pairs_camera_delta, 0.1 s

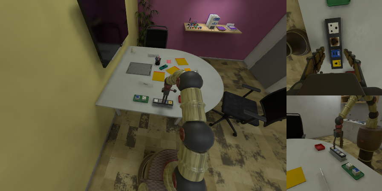R 235 42 1076, 0 62 78, 22 -77 61, 73. Camera 984, 0 -62 -79

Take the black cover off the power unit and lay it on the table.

position x=-2 y=-2 z=+6 rotation rx=+0.3 ry=-1.7 rz=-2.3
